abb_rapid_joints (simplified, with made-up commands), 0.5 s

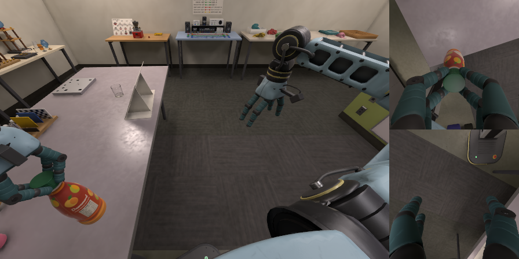R joints 12 103 4 112 -72 100 113, 374 -414 1115, 0 0 -100, 0 100 0, 112, tips 19 -66 131, 19 66 131, -19 66 131, -19 -66 131. L joints 109 55 -81 118 -68 106 26, 376 187 1147, -1 0 -100, 74 -67 -1, 16, tips 18 16 130, 19 -16 130, -19 -13 129, -19 12 130. Torso joints 722. Base. Camera 127 -36 1425, 64 -31 -71, -43 -90 0
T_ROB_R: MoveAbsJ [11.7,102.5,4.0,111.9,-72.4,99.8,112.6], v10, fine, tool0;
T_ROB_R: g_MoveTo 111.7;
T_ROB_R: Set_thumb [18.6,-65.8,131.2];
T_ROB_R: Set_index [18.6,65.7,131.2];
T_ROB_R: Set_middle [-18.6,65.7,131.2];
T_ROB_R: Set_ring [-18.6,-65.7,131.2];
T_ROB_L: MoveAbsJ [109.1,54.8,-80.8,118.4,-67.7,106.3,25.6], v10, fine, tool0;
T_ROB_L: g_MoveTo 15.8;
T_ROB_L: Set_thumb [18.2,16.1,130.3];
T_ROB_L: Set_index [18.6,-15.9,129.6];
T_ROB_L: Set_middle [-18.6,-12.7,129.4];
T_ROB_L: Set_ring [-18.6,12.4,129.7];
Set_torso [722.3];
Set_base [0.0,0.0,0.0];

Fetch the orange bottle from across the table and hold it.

T_ROB_R: MoveAbsJ [11.9,102.4,3.8,112.0,-72.5,99.8,112.6], v60, fine, tool0;
T_ROB_L: MoveAbsJ [109.3,54.7,-80.7,118.2,-67.5,106.5,25.7], v40, fine, tool0;
T_ROB_L: g_MoveTo 0.4;
T_ROB_L: Set_thumb [16.1,-8.3,118.2];
T_ROB_L: Set_index [22.6,21.0,102.7];
T_ROB_L: Set_middle [-13.6,15.5,113.3];
T_ROB_L: Set_ring [-13.6,-15.6,113.7];
Set_base [-21.2,8.4,-0.9];
